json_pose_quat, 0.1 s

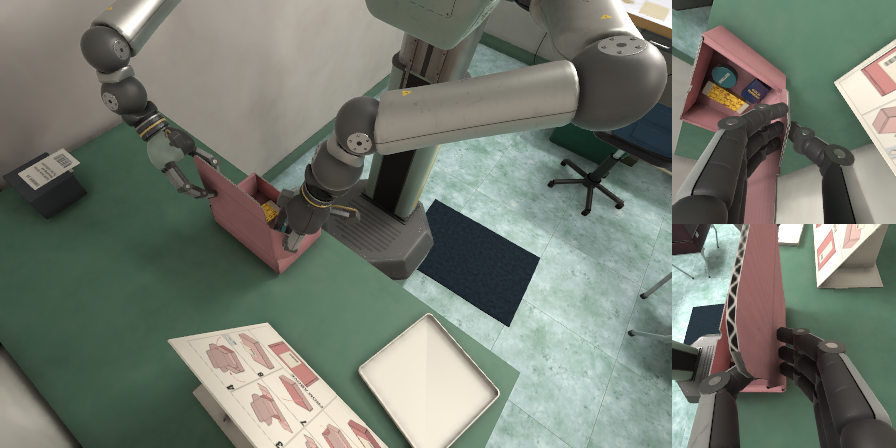R 637 -115 948, -4 73 -68, 100 3 -3, 3, tips 0 -21 144, 23 1 145, 0 0 145, -23 -1 146. L 613 92 958, 21 -28 -94, 82 57 1, 0, tips 0 9 144, 23 -5 146, 0 -7 146, -23 -9 147. Base. Camera 867 364 1577, -46 -30 -84, -63 78 7
{"right": {"position": [0.637, -0.115, 0.948], "rotation": [0.296, -0.640, -0.655, -0.270], "gripper": 0.003, "thumb": [0.000, -0.021, 0.144], "index": [0.023, 0.001, 0.145], "middle": [0.000, 0.000, 0.145], "ring": [-0.023, -0.001, 0.146]}, "left": {"position": [0.613, 0.092, 0.958], "rotation": [0.161, 0.458, 0.871, -0.077], "gripper": 0.000, "thumb": [0.000, 0.009, 0.144], "index": [0.023, -0.005, 0.146], "middle": [0.000, -0.007, 0.146], "ring": [-0.023, -0.009, 0.147]}, "base": [0.000, 0.000, 0.000]}

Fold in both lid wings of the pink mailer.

{"right": {"rotation": [0.297, -0.640, -0.655, -0.270], "gripper": 0.000, "thumb": [0.000, -0.012, 0.141], "index": [0.023, -0.004, 0.143], "middle": [0.000, -0.003, 0.143], "ring": [-0.023, -0.007, 0.143]}, "left": {"position": [0.606, 0.084, 0.957], "rotation": [0.168, 0.328, 0.928, -0.058], "gripper": 0.001, "thumb": [0.000, -0.006, 0.137], "index": [0.023, 0.000, 0.144], "middle": [0.000, 0.001, 0.143], "ring": [-0.023, 0.001, 0.142]}}
